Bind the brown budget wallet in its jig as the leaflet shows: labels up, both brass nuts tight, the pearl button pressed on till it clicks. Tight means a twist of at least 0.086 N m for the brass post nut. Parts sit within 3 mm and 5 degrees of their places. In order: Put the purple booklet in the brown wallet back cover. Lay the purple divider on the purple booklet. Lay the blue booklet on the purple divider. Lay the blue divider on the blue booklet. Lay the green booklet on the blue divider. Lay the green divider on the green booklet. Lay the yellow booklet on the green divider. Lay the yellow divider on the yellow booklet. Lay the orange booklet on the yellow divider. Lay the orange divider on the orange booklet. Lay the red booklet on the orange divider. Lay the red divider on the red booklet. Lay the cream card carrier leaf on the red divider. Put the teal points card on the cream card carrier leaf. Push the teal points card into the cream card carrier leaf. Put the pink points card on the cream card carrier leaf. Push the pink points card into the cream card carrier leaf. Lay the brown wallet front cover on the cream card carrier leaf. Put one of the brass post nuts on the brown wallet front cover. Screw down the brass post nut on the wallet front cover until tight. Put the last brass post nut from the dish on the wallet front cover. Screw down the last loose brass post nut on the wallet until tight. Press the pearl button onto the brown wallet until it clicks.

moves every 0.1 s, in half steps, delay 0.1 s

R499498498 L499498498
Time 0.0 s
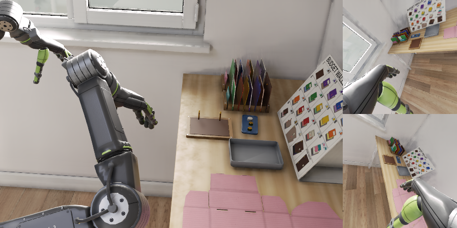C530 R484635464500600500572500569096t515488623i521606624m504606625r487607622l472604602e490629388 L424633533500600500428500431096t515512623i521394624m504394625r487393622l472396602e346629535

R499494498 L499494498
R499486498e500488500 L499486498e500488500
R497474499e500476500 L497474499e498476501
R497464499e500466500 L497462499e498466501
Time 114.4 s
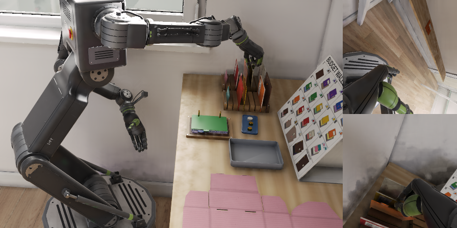C530 R598680666502599517599500487000t515539624i516552626m507543571r491540563l479539557e541617592 L478748622503507400446416493096t515512623i521394624m504394625r487393622l472396602e397684663

R497474499m500500497r500500497l501501498
R497458499m500500497r500500497l500500498
R499440498
R499424498m500500497r499501498l500500498
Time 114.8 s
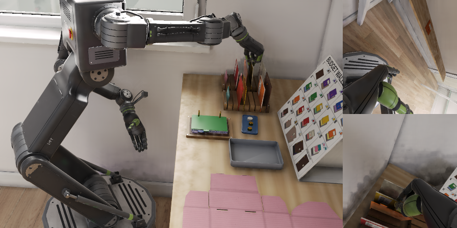C530 R598674666503599517599500487000t515539624i516552626m507543567r491540559l479540554e541613591 L478748622503507400446416493096t515512623i521394624m504394625r487393622l472396602e397684663

R494414491499502503500
R490412480500504504500
R484422465501510508500t502512496m500501498r500501499l500501499
R477442449502516514500
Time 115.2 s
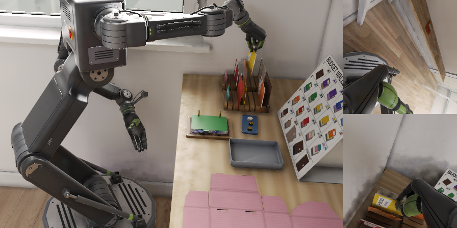C530 R596656664501599517599502485000t515540624i516553626m507543564r490541558l479540552e543603586 L478748622503507400446416493096t515512623i521394624m504394625r487393622l472396602e397684663

R472458436502522521500
R472472429503526525500m500501499r500501499l500501499
R471482428505528524500
R468488427506530526500
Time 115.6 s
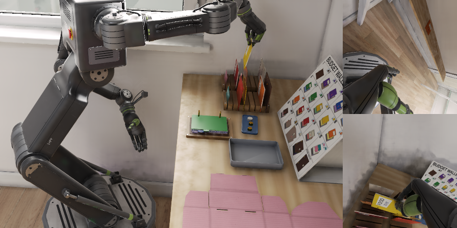C530 R591648652491598520594514471000t515540624i516553626m507544563r490541557l478542551e545600578 L478748622503507400446416493096t515512623i521394624m504394625r487393622l472396602e397684663

R468494425506530526500
R468498425508528525500
R468500425510528524500
R467502423512530523500
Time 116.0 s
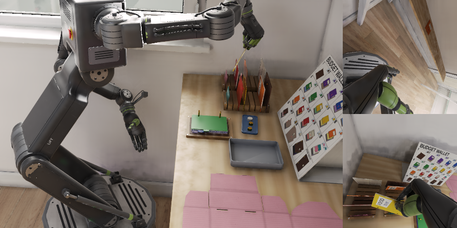C530 R583647635479593530580534451000t515540624i516553626m507545562r490542556l478542551e546600559 L478748622503507400446416493096t515512623i521394624m504394625r487393622l472396602e397684663

R467504423513530523500
R465506424513530523500
R466508425513528523500
R466510425515528520500
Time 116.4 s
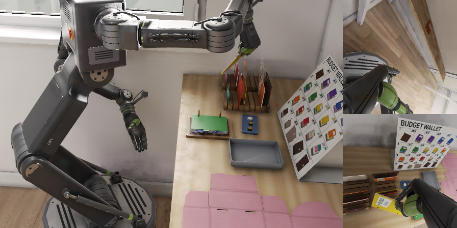C530 R577647621473586543563549440000t515540624i516553626m507545562r490542556l478542551e544603546 L478748622503507400446416492096t515512623i521394624m504394625r487393622l472396602e397684663

R466512425516530519500
R466512425518528519500
R464514426518528519500
R465516428519528516500
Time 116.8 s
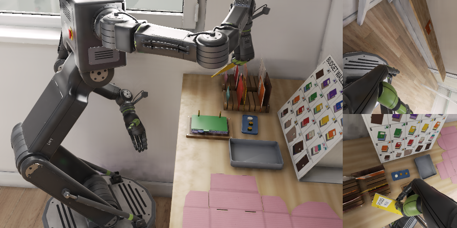C530 R570650605473576559542565436000t515540624i516553626m507545562r490542556l478542551e537607526 L478748622503507400446416492096t515512623i521394624m504394625r487393622l472396602e397684663

R465518428520528513500
R465520428520528513500
R465522430522528513500
R466526432522528511500t503513495r499501499
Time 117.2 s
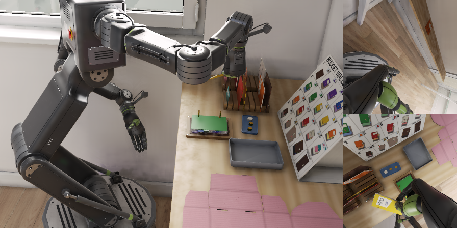C530 R562653590480563575521578440000t515540624i516553626m507545562r490542556l478542551e523610507 L478748621503507400446416492096t515512623i521394624m504394625r487393622l472396602e397684663

R464528432522528511500
R464530432523528508500
R467534434525528507500
R468540437524528506500
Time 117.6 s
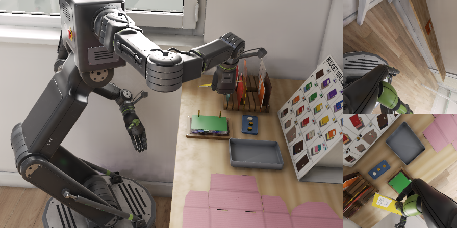C530 R555659575494548588503588452000t515540624i516553626m507545562r489543556l478542551e503608493 L478748621503507400446416492096t515512623i521394624m504394625r487393622l472396602e397684663

R470544441523528504500
R469550444523528504500e425486479
R473558448520524503500
R478566455515518500500
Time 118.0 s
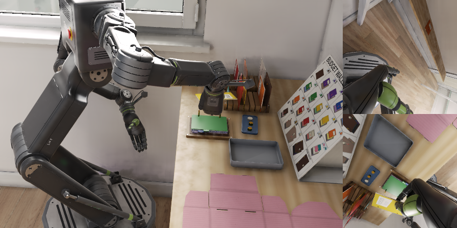C530 R548670561514529595491596472000t515540624i516553626m507545562r489543556l478542551e482603485 L478748621503507400445417492096t515512623i521394624m504394625r487393622l472396602e397684663

R481570464509512501500
R488562477504508500500
R496546489
R499526496
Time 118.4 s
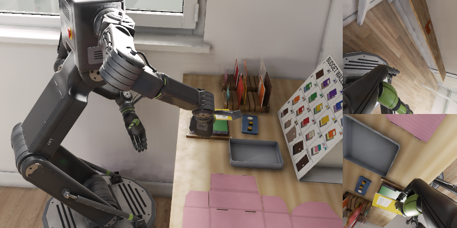C530 R545684554522523595489597479000t515540624i516553626m507545562r489543556l478542551e482604485 L478748621503507400445417492096t515512623i521394624m504394625r487393622l472396602e397684663

R501510502
R500502504
hold
hold
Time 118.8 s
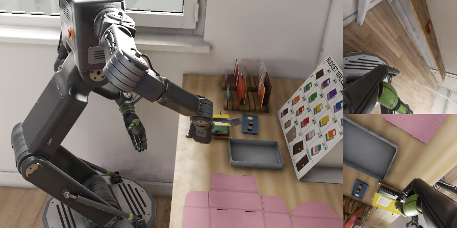C530 R545686553522523595489597479000t515540624i516553626m507545562r489543556l478542551e483605485 L478748621503507400445417492096t515512623i521394624m504394625r487393622l472396602e397684663

R501498502
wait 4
R502498506
hold
hold
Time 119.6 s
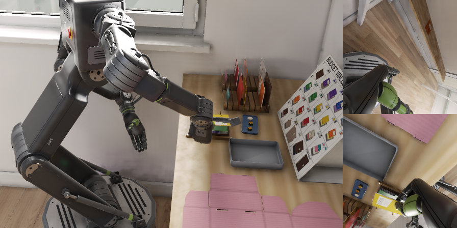C530 R545686554522523595489597479000t515540624i516553626m507545562r489543556l478542551e483605486 L478748621503507400445417492096t515512623i521394624m504394625r487393622l472396602e397684663

hold
R501498513
R501498523499502503500
R501498534497502503500
R502498542494502502500
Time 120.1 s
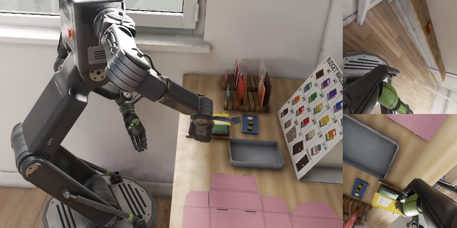C530 R545686556523523595488597479000t515540624i516553626m507545562r489543556l478542551e484605486 L478748621503507400445417492096t515512623i521394624m504394625r487393622l472396602e397684663

R501496545494502502500
R500496543497504503500
R502498536497504503500
R500498528
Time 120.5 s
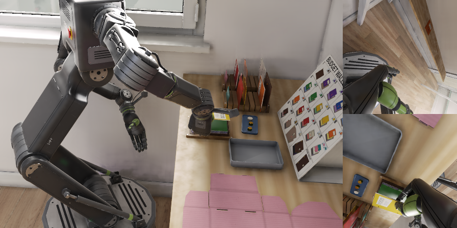C530 R545686565524527593485596476000t515540624i516553626m507545562r489543556l478542551e491605487 L478748621503507400445417492096t515512623i521394624m504394625r487393622l472396602e397684663

R502500514
R500504506
R499506503
R499506503
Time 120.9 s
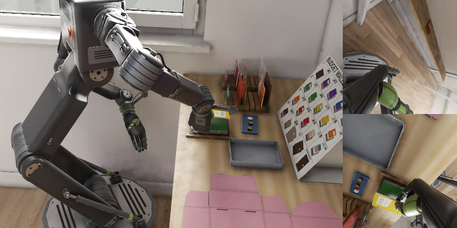C530 R545687568524528593485596475000t515540624i516553626m507545562r489543556l478542551e492605488 L478748621503507400445417492096t515512623i521394624m504394625r487393622l472396602e397684663

R501508502
R501508502
R501506502
R500506504
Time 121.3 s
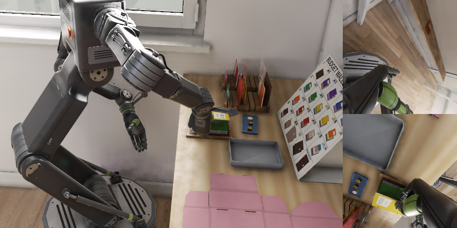C530 R545688568524528593484596475000t515540624i516553626m507545562r489543556l478542551e493606488 L478748621503507400445417492096t515512623i521394624m504394625r487393622l472396602e397684663

R500506504
R500506504
hold
R501500504
